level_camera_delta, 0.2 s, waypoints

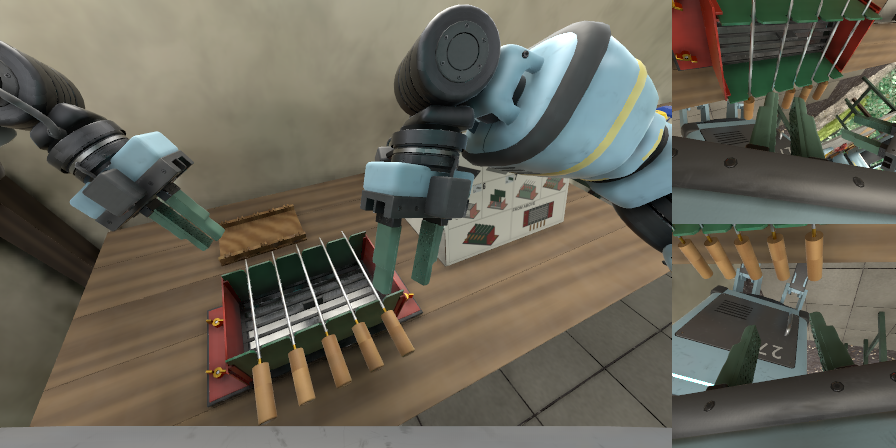R 77 228 134, -10 83 -55, 87 34 35, 50. L -173 231 197, 59 79 -16, 79 -53 30, 14. Base. Head 0 47. Camera 477, 0 73 69, 100 0 0

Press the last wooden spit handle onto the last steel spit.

R505485499500500500500 L500500500 E499499
